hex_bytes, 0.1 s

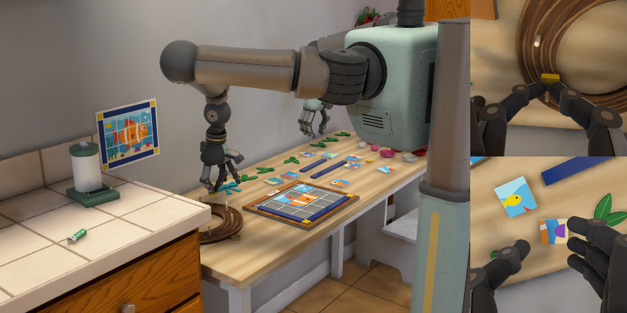R 288 585 2031, -1 100 0, -84 -1 -54, 39, tips 0 -29 145, 23 27 146, 0 27 146, -23 27 146. L -81 604 1524, -9 99 8, -64 0 -77, 2, tips 0 10 145, 23 -89 140, 0 -10 147, -23 -78 145. Base. Camera 1410, -1 32 95, 100 3 0

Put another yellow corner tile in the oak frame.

800800800800800800B178008008008008008008008008008008008008ED6F2807816807832FFF800800800800800800800800800800800800800800800
